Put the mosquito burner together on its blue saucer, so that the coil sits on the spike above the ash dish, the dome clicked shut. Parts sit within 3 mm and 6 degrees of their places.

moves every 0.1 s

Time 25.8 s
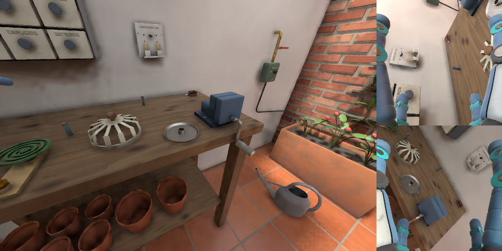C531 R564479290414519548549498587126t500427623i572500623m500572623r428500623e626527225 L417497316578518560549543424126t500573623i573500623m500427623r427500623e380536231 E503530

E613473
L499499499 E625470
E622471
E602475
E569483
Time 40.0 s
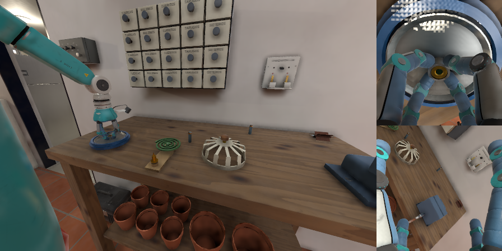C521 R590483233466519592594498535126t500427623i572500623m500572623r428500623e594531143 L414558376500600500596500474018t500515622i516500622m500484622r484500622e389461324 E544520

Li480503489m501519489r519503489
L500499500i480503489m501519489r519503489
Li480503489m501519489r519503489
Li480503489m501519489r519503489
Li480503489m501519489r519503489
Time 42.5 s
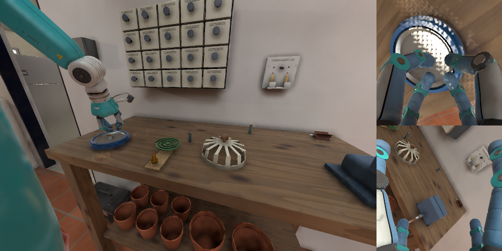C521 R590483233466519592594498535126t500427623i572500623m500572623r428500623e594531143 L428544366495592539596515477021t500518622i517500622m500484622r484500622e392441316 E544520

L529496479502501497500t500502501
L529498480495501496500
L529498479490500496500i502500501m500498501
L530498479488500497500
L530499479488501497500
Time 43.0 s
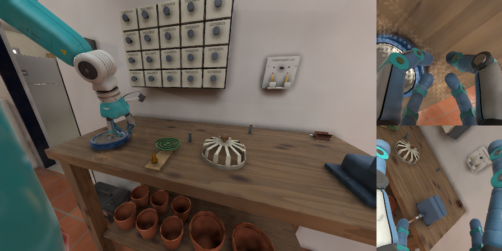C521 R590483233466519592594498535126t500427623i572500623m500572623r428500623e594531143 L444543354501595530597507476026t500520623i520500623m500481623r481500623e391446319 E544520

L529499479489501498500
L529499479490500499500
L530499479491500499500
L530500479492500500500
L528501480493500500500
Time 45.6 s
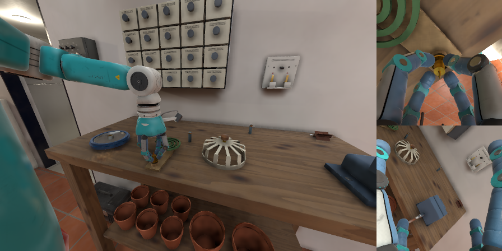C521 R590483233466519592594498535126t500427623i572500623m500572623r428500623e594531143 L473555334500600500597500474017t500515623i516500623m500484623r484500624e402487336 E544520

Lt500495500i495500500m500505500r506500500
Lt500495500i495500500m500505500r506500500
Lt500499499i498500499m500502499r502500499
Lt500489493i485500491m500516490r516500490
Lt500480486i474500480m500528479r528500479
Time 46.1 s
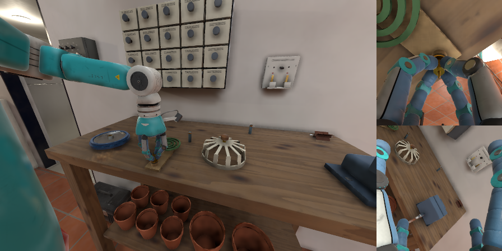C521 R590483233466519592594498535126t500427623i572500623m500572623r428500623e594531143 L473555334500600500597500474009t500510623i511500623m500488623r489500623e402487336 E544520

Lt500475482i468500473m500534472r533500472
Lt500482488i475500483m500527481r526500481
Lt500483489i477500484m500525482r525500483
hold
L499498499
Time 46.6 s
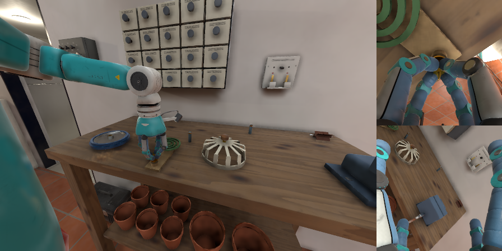C521 R590483233466519592594498535126t500427623i572500623m500572623r428500623e594531143 L473555334500600500597500474007t500509622i510500622m500489622r490500622e402487336 E544520

L499492499
L498485501
L493477505
L485473510
L473477519
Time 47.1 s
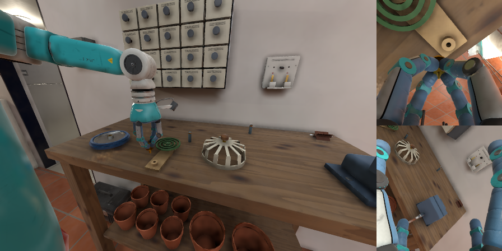C521 R590483233466519592594498535126t500427623i572500623m500572623r428500623e594531143 L468545337500600500597500474006t500509622i510500622m500489622r490500622e399478334 E544520

L463484526
L458490530499500501500
L457494531
L457497531
L456499531
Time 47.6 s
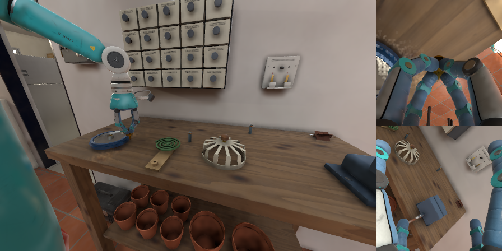C521 R590483233466519592594498535126t500427623i572500623m500572623r428500623e594531143 L445541354499600499597501474006t500509622i510500622m500489622r490500622e391454323 E544520

L455499531
L456500531
L457501531
L458502530
L462505526500500501500
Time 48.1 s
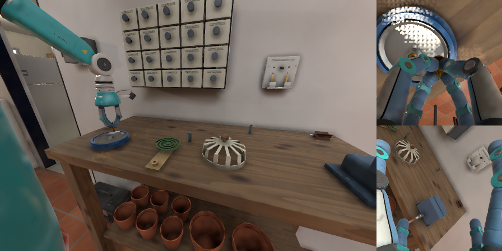C521 R590483233466519592594498535126t500427623i572500623m500572623r428500623e594531143 L422542371499600499597501474006t500509622i510500622m500489622r490500622e391448320 E544520

L469508521
L480509514
L489509507
L496506503
hold
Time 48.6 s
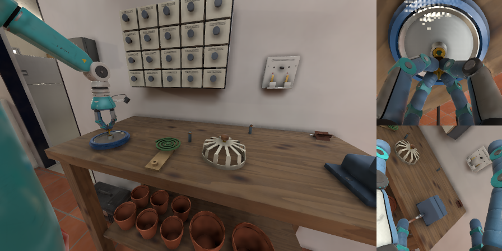C521 R590483233466519592594498535126t500427623i572500623m500572623r428500623e594531143 L414547376498600499597501474006t500509622i510500622m500489622r490500622e390454322 E544520

L500499500500500500500
hold
Li478500485m500526481r525500482
L500500499
L501503499
L500505499
L500505500
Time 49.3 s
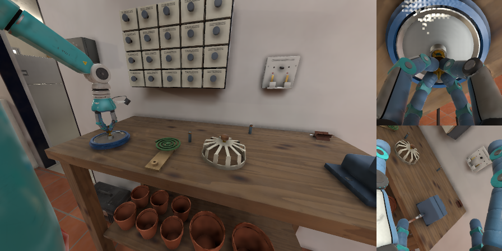C521 R590483233466519592594498535126t500427623i572500623m500572623r428500623e594531143 L414549376498600498597501474006t500509622i510500622m500489622r490500622e390455322 E544520

L500505500
L500506500
L499505499
L499505499
L500503500
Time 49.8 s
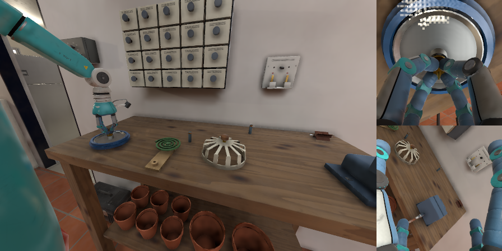C521 R590483233466519592594498535126t500427623i572500623m500572623r428500623e594531143 L414552376498600498597501474006t500509622i510500622m500489622r490500622e390457323 E544520

L500502500
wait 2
Lt500486492i483500490m500521487r519500488
Lt500495497i494500497m500508496r507500496
Lt500501500i501500500m500499500r499500500
Lt500502500i502500500m500498500r498500500
Lt500503500i503500500m500497500r497500500
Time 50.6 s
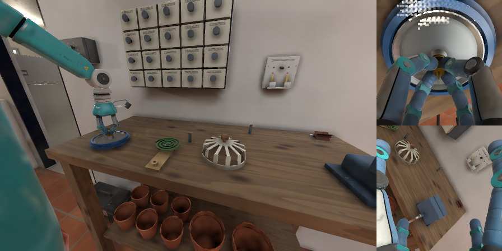C521 R590483233466519592594498535126t500427623i572500623m500572623r428500623e594531143 L414553376498600499597501474011t500511623i512500622m500487623r488500623e390458323 E544520

Lt500504500i504500500m500496500r496500500
Lt500505500i505500500m500496500r496500500
hold
Lt500503500i502500501r498500500
Li501500501
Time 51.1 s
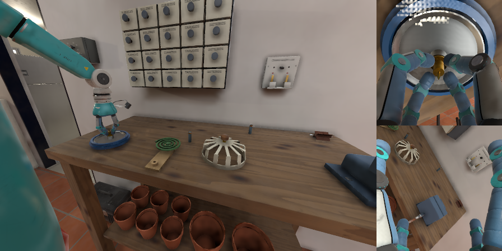C521 R590483233466519592594498535126t500427623i572500623m500572623r428500623e594531143 L414553376498600498597501474021t500517623i517500623m500483623r483500623e390458323 E544520

hold
L500495500
L500491499
L500486499504501501500
L502483499508502502500t500505500i505500500m500495500r495500500
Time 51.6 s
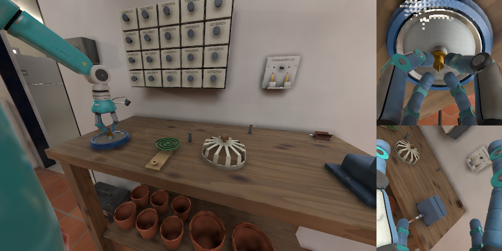C521 R590483233466519592594498535126t500427623i572500623m500572623r428500623e594531143 L414549376497600503596503473022t500518623i517500623m500482623r483500623e390454322 E544520

L508482496513502503500t500513500i513500500m500487500r486500500
L516483493517502503500t500521500i521500500m500479500r479500500
L525487490518502503500t500525500i526500500m500474500r474500500
L530492489518503502500t500526500i528500500m500472500r472500500e502489495
L533496488517503500500t500526500i528500500m500472500r472500500
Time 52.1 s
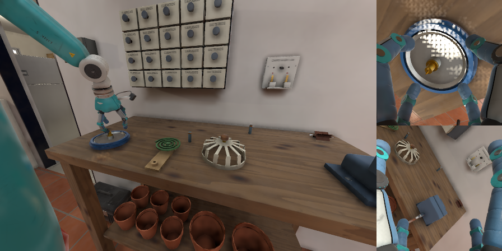C521 R590483233466519592594498535126t500427623i572500623m500572623r428500623e594531143 L426542372493594534594517472086t500551623i549500624m500451624r451500624e392443318 E544520

L534498488517502498500t500517500
L534499488514502497500
L534498490511503496500
L533498490505504496500
L533499490500504496500
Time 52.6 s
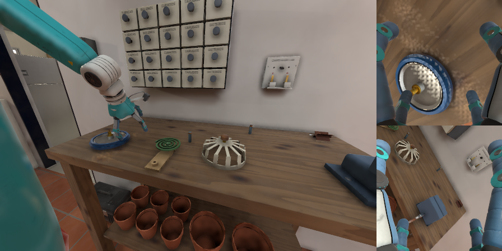C521 R590483233466519592594498535126t500427623i572500623m500572623r428500623e594531143 L445542367502586550594516469114t500563623i563500624m500436623r437500623e391450321 E544520

L533499490497503496500
L533499489496503496500
L534499490495503497500
L534500490494503497500
L533502491491503498500
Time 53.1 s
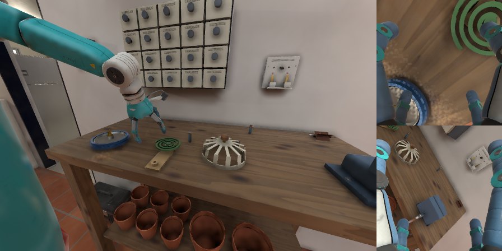C521 R590483233466519592594498535126t500427623i572500623m500572623r428500623e594531143 L464543361510591541593507463114t500564623i563500624m500436623r436500623e392466328 E544520

L531503491487503500500
L529505492484503502500
L525506493483503504500
L520508495483503505500
L514509496484503506500
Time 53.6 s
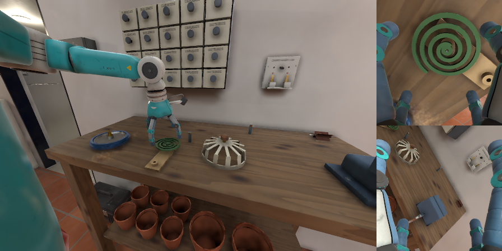C521 R590483233466519592594498535126t500427623i572500623m500572623r428500623e594531143 L478547357505599512590501457114t500564623i564500624m500436623r436500623e403484337 E544520

L508509497487502505500
L504507499491502504500
L501503500495501502500
hold
hold
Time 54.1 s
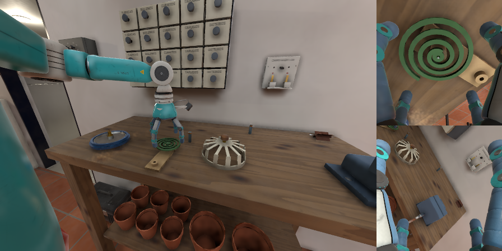C521 R590483233466519592594498535126t500427623i572500623m500572623r428500623e594531143 L479550356500600499589500455114t500564623i564500624m500436623r436500623e410489339 E544520

L500500502501503500500
L500502504501505500500
L500505504500505500500
L500508502500505500500
L500510500
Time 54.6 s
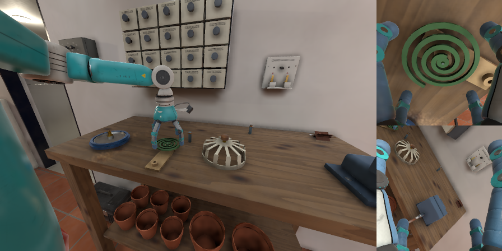C521 R590483233466519592594498535126t500427623i572500623m500572623r428500623e594531143 L480553357500600500585500448114t500564623i564500624m500436623r436500623e410490339 E544520

L500510500
L500507500
L500504500
hold
L499500499
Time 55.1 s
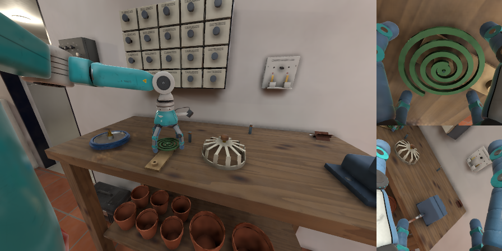C521 R590483233466519592594498535126t500427623i572500623m500572623r428500623e594531143 L480556358500600500586500448114t500564623i564500624m500436623r436500623e411492339 E544520

L499499499t500495500i497500500m500504500r504500500
Lt500487500i489500500m500512500r512500500
Lm500512500r512500500
Li489500500m500512500r512500500
Lt500505500i500500499m500501500r501500500
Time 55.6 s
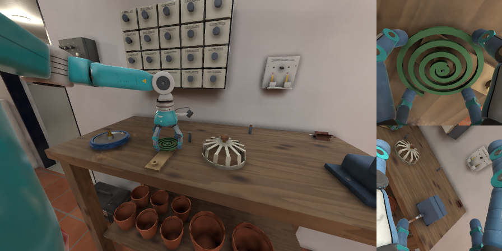C521 R590483233466519592594498535126t500427623i572500623m500572623r428500623e594531143 L480556357500600500586500448096t500554623i552500623m500445623r448500623e411492339 E544520

Lt500501501i496500501m500507501r504500501
Lt500496501i492500501m500512501r509500501
Lt500493501i488500501m500514500r513500500
Li489500500
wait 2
L500492499
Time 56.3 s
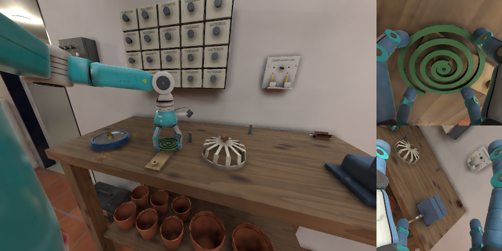C521 R590483233466519592594498535126t500427623i572500623m500572623r428500623e594531143 L480556358500600500586500448095t500556624i551500624m500448624r449500624e411492339 E544520

L499485500
L494477502
L485473504
L471476508
L459481512
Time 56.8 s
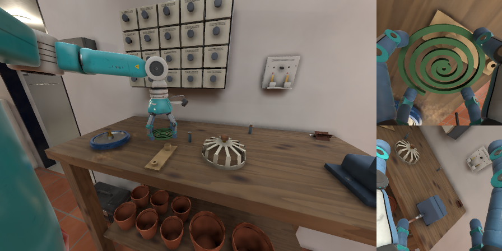C521 R590483233466519592594498535126t500427623i572500623m500572623r428500623e594531143 L473545360500600500586500448094t500556624i551500624m500448624r449500624e405483337 E544520

L452487514
L450493514
L450497514
L451498515
L451499515
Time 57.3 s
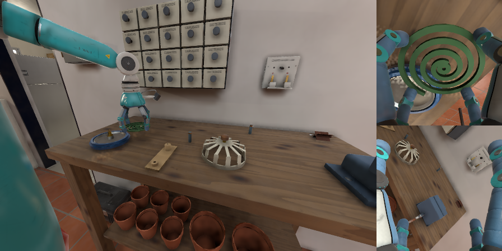C521 R590483233466519592594498535126t500427623i572500623m500572623r428500623e594531143 L446542368500600500585500448094t500556624i551500624m500448624r449500624e392463327 E544520

L450500515
L450500514
L452501514
L458503512
L465505510
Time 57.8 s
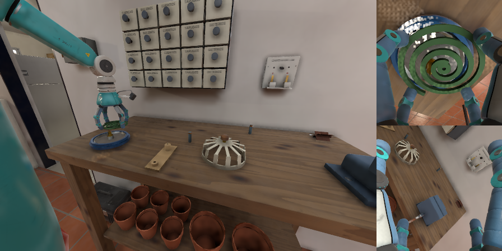C521 R590483233466519592594498535126t500427623i572500623m500572623r428500623e594531143 L420543376500600500585500448094t500556624i551500624m500448624r449500624e391451321 E544520

L476506506
L486506504
L494504501
hold
hold
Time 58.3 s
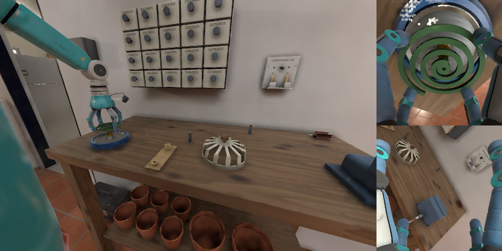C521 R590483233466519592594498535126t500427623i572500623m500572623r428500623e594531143 L413546378500600500585500448094t500556624i551500624m500448624r449500624e390452322 E544520

hold
L500502500
L500505500
L500505500
L500504500
